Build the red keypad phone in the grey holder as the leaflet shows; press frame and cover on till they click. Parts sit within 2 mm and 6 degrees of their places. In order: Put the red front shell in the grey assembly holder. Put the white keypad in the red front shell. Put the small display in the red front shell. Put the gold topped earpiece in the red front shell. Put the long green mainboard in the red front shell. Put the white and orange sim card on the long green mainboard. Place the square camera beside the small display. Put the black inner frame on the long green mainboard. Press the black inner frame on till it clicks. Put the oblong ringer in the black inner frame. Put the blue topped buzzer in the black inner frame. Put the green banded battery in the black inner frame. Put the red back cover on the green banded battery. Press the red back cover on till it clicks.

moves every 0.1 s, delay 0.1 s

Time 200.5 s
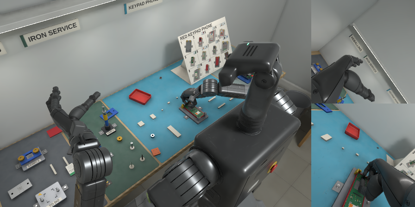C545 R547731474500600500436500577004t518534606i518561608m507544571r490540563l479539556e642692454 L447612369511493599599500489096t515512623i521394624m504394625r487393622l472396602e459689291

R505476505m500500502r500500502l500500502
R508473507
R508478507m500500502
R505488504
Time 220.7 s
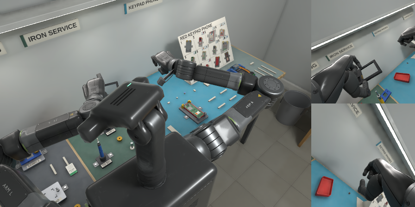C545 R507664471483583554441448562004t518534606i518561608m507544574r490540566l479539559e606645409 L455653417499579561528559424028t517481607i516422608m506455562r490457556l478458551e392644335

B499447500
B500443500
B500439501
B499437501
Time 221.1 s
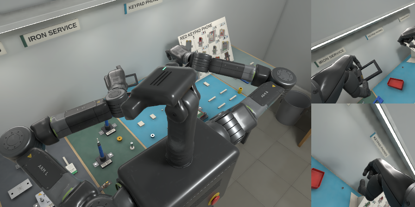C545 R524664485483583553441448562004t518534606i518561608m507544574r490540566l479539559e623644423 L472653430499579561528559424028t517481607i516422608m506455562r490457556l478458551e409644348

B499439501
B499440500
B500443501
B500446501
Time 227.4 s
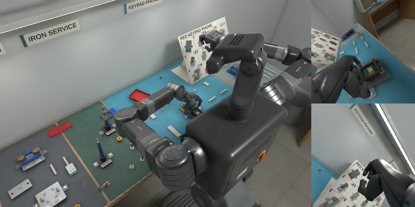C545 R566664519483583553441448562004t518534606i518561608m507544574r490540566l479539559e665645457 L554730464512599493423504436032t517483607i515417615m506455562r490457556l478458551e475676397

L500494499t499503503i500502497m500501506r500501502l500500503
L500498499t499503503i500502497m500501508r500502506l500501504
Lt499502502m500501507r500501504
Lm500500505r500501506l501503504
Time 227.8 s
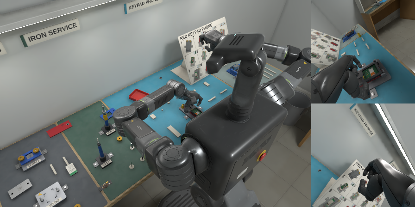C545 R566664519483583553441448562004t518534606i518561608m507544574r490540566l479539559e665645457 L554727464512599493423504436033t516485610i515419612m506456568r490458559l478459554e475675397

Lt501496496i501504496m500500504r500501505l501502505
L499499500501500501500t501496496
L499499501i500504497
L500499501501500502500t500496499i500504499
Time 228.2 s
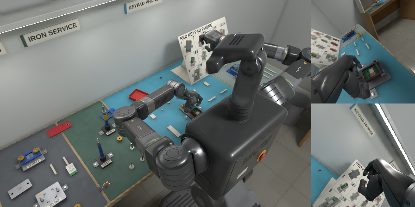C545 R566664519483583553441448562004t518534606i518561608m507544574r490540566l479539559e665645457 L554727464511599493423504436028t516483607i516423608m506457574r490460565l479461559e475675397

L500499501501500502500t500495500i500505500
L500499501502500502500i501505500
L500500501502500502500i501505500
L500500500502500503500t501499500i501505500
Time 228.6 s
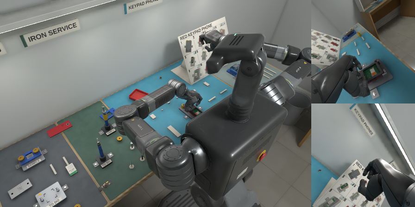C545 R566664519483583553441448562004t518534606i518561608m507544574r490540566l479539559e665645457 L553727465509599495423503436021t516478607i517428608m506457574r490460566l479461560e475674398

L500499500t500499499i500505500
L500499501501500503500t500497499i500505500
L499499501501499503500t500496500i500505500
L499499501502499503500t501496500i501505500
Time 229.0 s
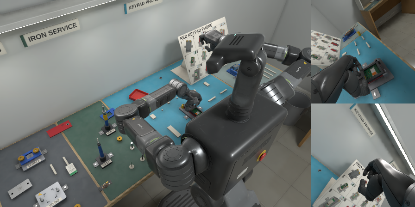C545 R566664519483583553441448562004t518534606i518561608m507544574r490540566l479539559e665645457 L553728466505600497423502436016t517476606i517434608m506457574r490460566l479461560e476673399

L500499501502500502500t501496500i501505500
L500499501502500502500t501496500i501505500
Lt500496500i500505500
L499499500501500501500t500496500i500505500
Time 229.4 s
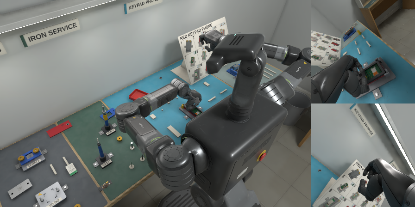C545 R566664519483583553441448562004t518534606i518561608m507544574r490540566l479539559e665645457 L553728467502600499423501436007t517471606i519441608m506457574r490460566l479461560e477672399

L499500500501500501500t500496500i500505500e504505501
Lt500496500i501505500e505508500
L500501500500500501500t500496500i501504500e505509499
L500502500t500496500
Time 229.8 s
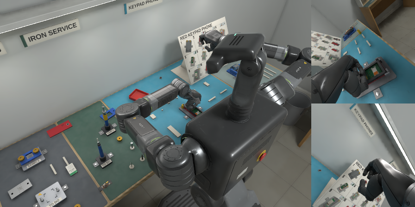C545 R566664519483583553441448562004t518534606i518561608m507544574r490540566l479539559e665645457 L553728467501600500424500436000t517466606i519446608m506457574r490460566l479461560e477673399

L500504499t500496500
L500504499t500497500
L499503499t500496500
L499502499t500495500
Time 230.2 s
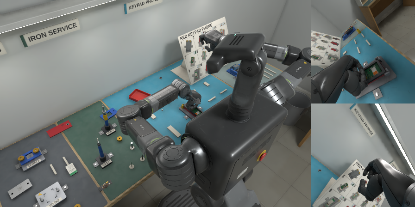C545 R566664519483583553441448562004t518534606i518561608m507544574r490540566l479539559e665645457 L553729468500600500423500436000t517462607i520449608m506457574r490460566l479461560e478675399

L499502499t500498499i500502499l500500499
Lt501496497i501505497m500500497r500500498l500499498
Lt501494496i501507496r500500497l501500497
Lm500500497r500500497l501499497
Lm500500497r500500497
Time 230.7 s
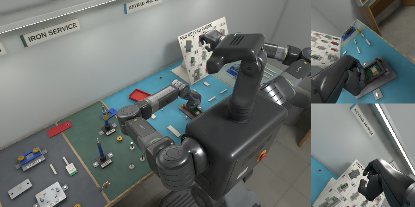C545 R566664519483583553441448562004t518534606i518561608m507544574r490540566l479539559e665645457 L553730468500600500423500436000t517460606i520449607m506457572r490460564l479461558e478675399

Lm500500497r500500497l501499498
Lm500500497r500500497l500500498
L499502499m500500497r500500497l500500498
L499504499m500500497l500500498
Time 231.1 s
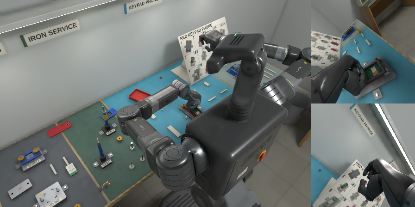C545 R566664518483583553441448562004t518534606i518561608m507544574r490540566l479539559e665645457 L553730468500600500423500436000t517460606i520450607m506457568r490460560l479460555e478675399

L499506499m500500497r500499498l500499498
L499508498m500500497r500499498l500499498
L498510498m500499498
L498512498r499499499l500499499
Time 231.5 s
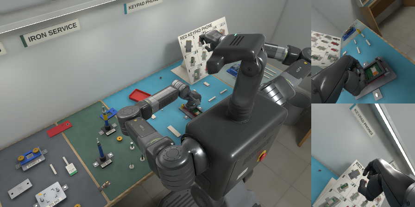C545 R566664518483583553441448562004t518534606i518561608m507544574r490540566l479539559e665645457 L554730468500600501423501436000t517460605i520450606m506456564r490459557l478459552e478676399

L498513498m500499499
L498514498r500499499
Lr500498499
L498514498
hold
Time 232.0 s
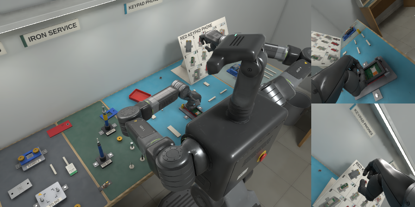C545 R566664518483583553441448562004t518534606i518561608m507544574r490540566l479539559e665645457 L554730468501600501423501436000t517461604i520450605m506455563r490457556l478458551e479676399

L497511498
L497508498
L497506498
L498503498
L498502498
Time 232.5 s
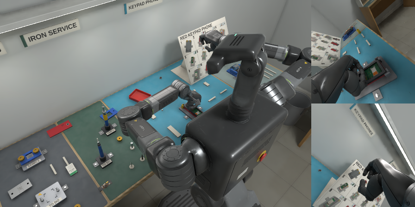C545 R566664518483583553441448562004t518534606i518561608m507544574r490540566l479539559e665645457 L554730468501600501423501436000t517461605i520450606m506455563r490457556l478458551e478676399

L498501498
L498501498
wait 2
L498504498
L498507499
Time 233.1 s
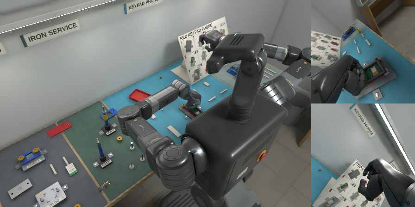C545 R566664519483583553441448562004t518534606i518561608m507544574r490540566l479539559e665645457 L553730468500600500423500436000t517460606i520450607m506455563r490457556l478458551e478676399

L498510499
L498513498
L498515498
L498517498
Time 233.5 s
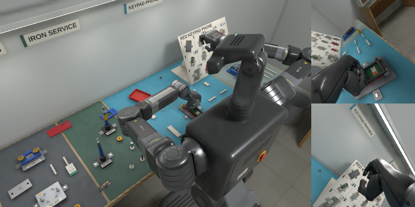C545 R566664518483583553441448562004t518534606i518561608m507544574r490540566l479539559e665645457 L554730468501600501423501436000t517460605i520450606m506455563r490457556l478458551e478676399

L498517498
L498517498
L497517498
hold
L497514498
L497510498
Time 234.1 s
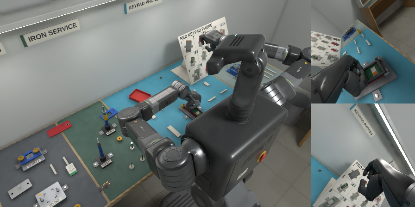C545 R566664518483583553441448562004t518534606i518561608m507544574r490540566l479539559e665644457 L554730468501600501423502436000t517461604i520450605m506455563r490457556l478458551e479677399

L497506498
L497503498
L498501498
L498500498
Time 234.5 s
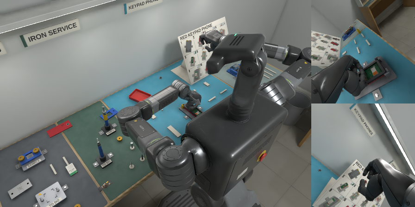C545 R566664519483583553441448562004t518534606i518561608m507544574r490540566l479539559e665645457 L554730468500600500423500436000t517460605i520450606m506455563r490457556l478458551e478676399

L498500498
hold
Li501506497
hold
hold
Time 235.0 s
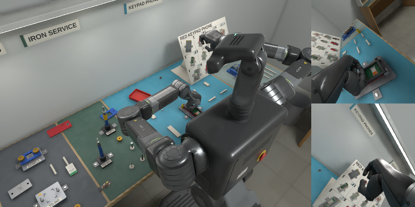C545 R566664519483583553441448562004t518534606i518561608m507544574r490540566l479539559e665645457 L553730468500600500423500436000t517460606i520450607m506455563r490457556l478458551e478676399

hold
L498491500
L497481502
L495474505e497484505
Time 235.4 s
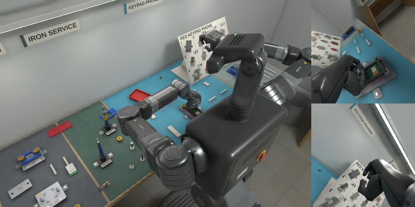C545 R566664519483583553441448562004t518534606i518561608m507544574r490540566l479539559e665645457 L553728468500600500423500436000t517460606i521450607m506455563r490457556l478458551e478676399

L493477507
L494485506
hold
hold
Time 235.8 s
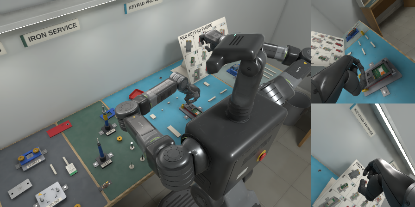C545 R566664519483583553441448562004t518534606i518561608m507544574r490540566l479539559e665645457 L551721470500600500423500436000t517460606i521450607m506455563r490457556l478458551e477671400

hold
Lt501498499i499502499m500499499r500499499l500499499
Lt500499499i499501499m500500501r500501501l501500501
Lm500501503r500501503l501501502
Li501501499m500501504r500502503l501502503
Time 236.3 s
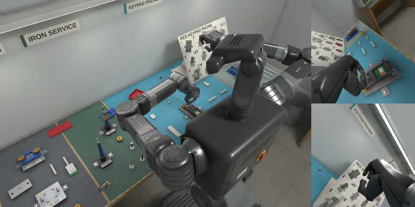C545 R566664519483583553441448562004t518534606i518561608m507544574r490540566l479539559e665645457 L551721470500600500423500436000t517461606i519449607m506455563r490457556l478458551e477671400

Lm500501503r500501503
Lm500500502
Li500501499m500500502l500500501
R494503497t500494500i500506500 L494496496
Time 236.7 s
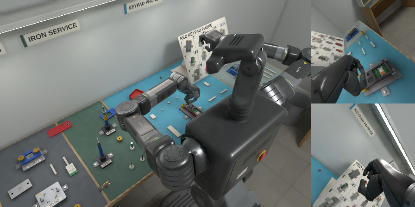C545 R566664519483583553441448562004t518534606i518561608m507544574r490540566l479539559e665645457 L551721470500600500423500436000t517461606i520449607m506456567r490459560l479460554e477671400

R484512494499501501500t499493500i499506500 L484492490
R472523490496503502500t500495500 L470487482501499501500
R461532486492507504500t500498500 L459483476501498502500
R453538485489511506500 L452480472502497503500e459485470
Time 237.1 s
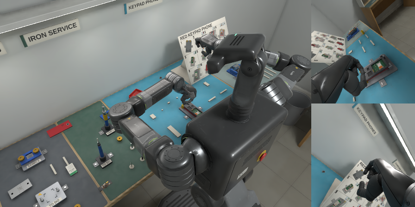C545 R559671516482584551444449565013t517527606i517566608m507544574r490540566l479539559e659657462 L543718466499600501424500435000t517461606i520449607m506456568r490458560l478460555e471670397

R448542484486515508500 L448478469502497504500
R447545488483517508500e426555512 L445477466503496505500
R448547496481519508500e428544506 L445476465503495506500
R453548510481520507500 L445476466503495507500
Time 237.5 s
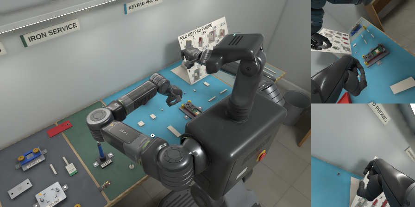C545 R539688511482591536464459584013t517527606i517567608m507544574r490540566l479539559e633684470 L522709455493600505427498431000t517461606i520449607m506456568r490458560l478460555e455664383

R458549524481520506500 L446476466504495507500
R465547537481520505500 L445476467504494507500
R471543546482519504500 L446477466505494507500
R475542550484518503500 L445477466505494507500e481482443
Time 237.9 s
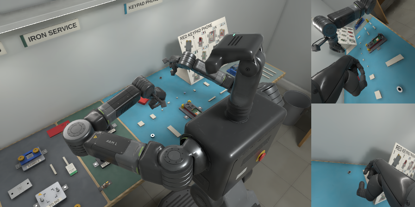C545 R523707521482597516491482598013t517527606i517567608m507544574r490540566l479539559e609694470 L501700442484598510433496426000t517461606i520449607m506456568r490458560l478460555e442658364

R476541549487516502500 L445477466505494508500
R477537539490512502500 L446476467505494508500t501498499
R480531526 L446477466505494507500
R486521514499503501500 L446477466506494507500
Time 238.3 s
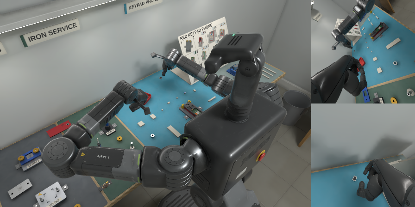C545 R514723538481598502510500599013t517527606i517567608m507544574r490540566l479539559e588692470 L478691430473595515440496420000t517461606i520449607m506456568r490458560l478460555e435652341

R494509505 L446477466506494507500
R500501502 L447476466506494507500
L446476467506494507500
L446477467506495506500
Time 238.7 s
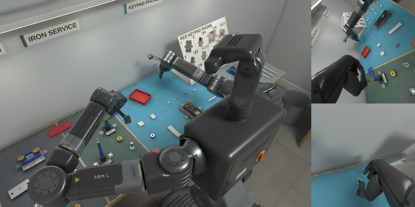C545 R511727540481598503512500599013t517527606i517567608m507544574r490540566l479539559e582691469 L457683417463591521447498415000t517461606i520449607m506456568r490458560l478460555e436649317

L445478468505495506500
L445477467505495506500
L445477467505496505500
L447477467505496504500
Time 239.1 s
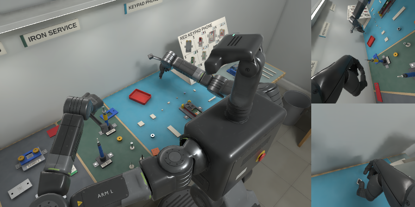C545 R511727540481598503512499599013t517527606i517567608m507544574r490540566l479539559e583691469 L434674404455586525453501412000t517461606i520449607m506456568r490458560l478460555e442648299

L450478470504497504500
L457480474502498503500
L466484480
L478489487
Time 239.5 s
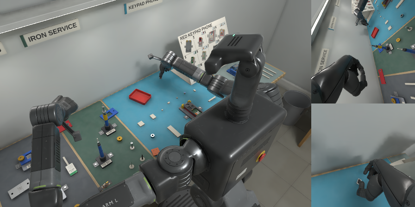C545 R511727540481598503512499599013t517527606i517567608m507544574r490540566l479539559e583691469 L415666393451583527455503411000t517461606i520449607m506456568r490458560l478460555e447647290

L490494494
hold
hold
hold
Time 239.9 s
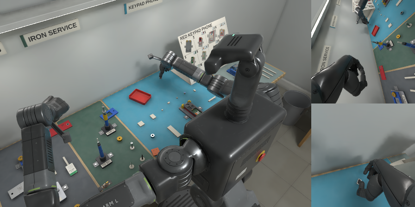C545 R511727540481598503512499599013t517527606i517567608m507544574r490540566l479539559e583691469 L410664391451583527455503411000t517461606i520449607m506456568r490458560l478460555e447646289

hold
L503499500
R502500501 L504499501
hold
hold
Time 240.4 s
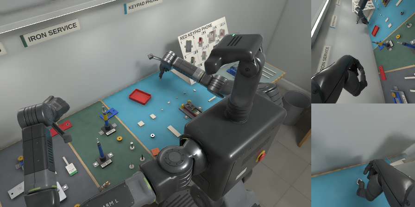C545 R511727540481598503512499599013t517527606i517567608m507544574r490540566l479539559e583691469 L411664391451583527456503410000t517461606i520449607m506456568r490458560l478460555e447646289

R502499500
hold
hold
R501503500
R501509500
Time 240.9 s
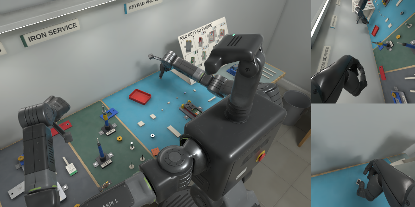C545 R511727540481598503512499599013t517527606i517567608m507544574r490540566l479539559e583691469 L411664391451583527456503410000t517461606i520449607m506456568r490458560l478460555e447646289

R501516499499499500500
R501520499
R501519499500499501500
R501515499
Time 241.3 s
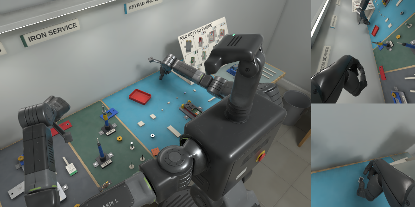C545 R511734540481598502511500599013t517527606i517567608m507544574r490540566l479539559e582692468 L411664391451583527456503410000t517461606i520449607m506456568r490458560l478460555e447646289

R502508499
hold
hold
hold
Rt500505500i501495500
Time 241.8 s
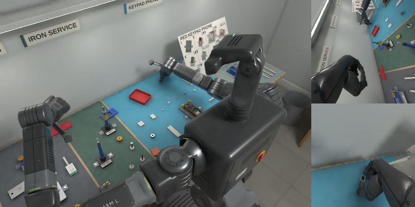C545 R511737540480598502511500599013t518527606i517567608m507544574r490540566l479539559e583694467 L411664391451583527456503410000t517461606i520449607m506456568r490458560l478460555e447646289

hold
Ri501495500
R501500501i500495500
Rt500498500i500499500
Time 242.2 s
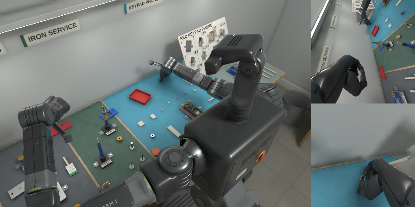C545 R511737540480598502511500599007t518531606i518562608m507544574r490540566l479539559e583694467 L411664391451583527456503410000t517461606i520449607m506456568r490458560l478460555e447646289

Rt500501499i500497498m500500498r500500498l500500499
Rt500502498m500500497r500500497l501500497
Rt500504499i500497499m500500497r500500497
Ri501496499m500500497r500500497l501500497
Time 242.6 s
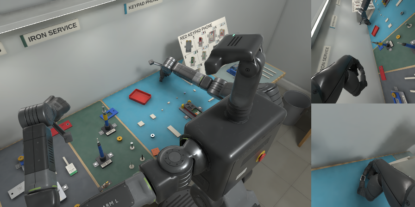C545 R511737540480598502511500599007t518530606i518562607m507544572r490540564l479539557e583694467 L411664391451583527456503410000t517461606i520449607m506456568r490458560l478460555e447646289

Rm500500497r500500497
Rm500500497r500500497l500500498
Rm500500497r500500497l500501498
hold
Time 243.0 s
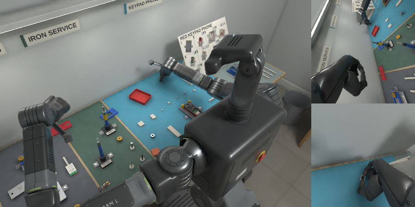C545 R511737540480598502511500599007t518531606i518562608m507544568r490540560l479539555e583694467 L411664391451583527456503410000t517461606i520449607m506456568r490458560l478460555e447646289

Rm500500497r500501498l500501499
hold
hold
R502497500m500501499r500501499l500501499
R502493500
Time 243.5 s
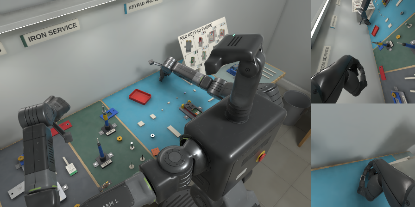C545 R511737540480598502511500599007t518531606i518562608m507544565r490541558l479540553e582694467 L411664391451583527456503410000t517461606i520449607m506456568r490458560l478460555e447646289

R501486500t500502499r500501500e503494505
R500478500t500501499i500497498m500500502l500500501
R501475500r500500502l501499502
R502477500m500499503
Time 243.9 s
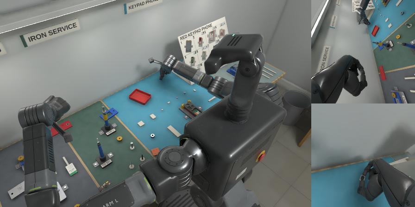C545 R511733540480598502511500599007t518531607i518562608m507545565r490542558l478541552e583692468 L411664391451583527456503410000t517461606i520449607m506456568r490458560l478460555e447646289

R502484500
R501492500
hold
hold
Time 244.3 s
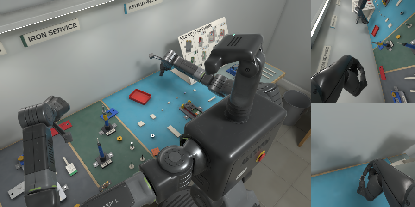C545 R511726540480598502511500599007t518531607i518562608m507544568r490541560l479540554e584690470 L411664391451583527456503410000t517461606i520449607m506456568r490458560l478460555e447646289

R501497499
R504488495500499500500
R507477489500498500500
R513466479503494502500
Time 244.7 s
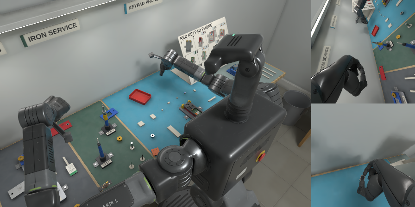C545 R512724539480598502510500599007t518531607i518562608m507544568r490541560l479540554e584690470 L411664391451583527455503410000t517461606i520449607m506456568r490458560l478460555e447646289

R519462469507491505500
R526467460514488508500
R528476454518486511500e569521488
R531486448521484511500t500502499i501496499e577518482
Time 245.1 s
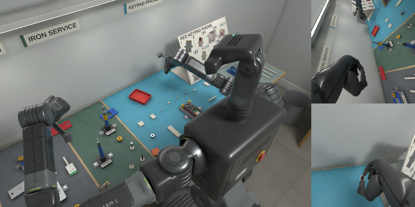C545 R519711527472595512498487599007t518531607i518562608m507544568r490541560l479540554e599695469 L411664391451583527455503411000t517461606i520449607m506456568r490458560l478460555e447646289

R533492443521482510500t500502498m500500499e580511477
R533496439516480505500m500501498r499501499l500500499e576499478
R532497440508479499500t499503498r499501498e567483486
R530499444498478492500m500500498l500501498
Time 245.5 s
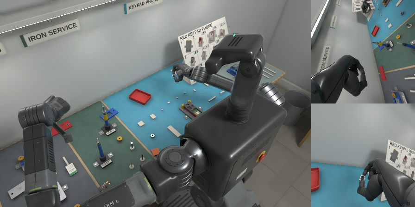C545 R530707505459587526478462590007t518531606i518562608m507544566r490542559l479541554e628699461 L411664391451583527455503411000t517461606i520449607m506456568r490458560l478460555e447647289

R528502449490478487500i500495497
R525506454484478485500
R524511457482479484500
R523522460483481486500
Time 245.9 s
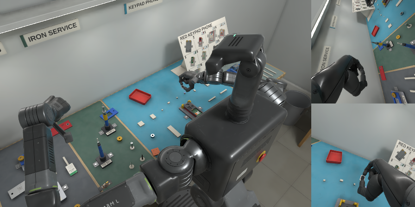C545 R541709484469595504448479583007t517531606i518562608m507544565r490542558l478541552e645687461 L411664391451583527456503410000t517461606i520449607m506456568r490458560l478460555e447646289

R520534464486483490500
R516539472490487494500t500502499i501496498
R511535481t500500499m500500501l500500501
R507527490m500500502r500499501l500499501
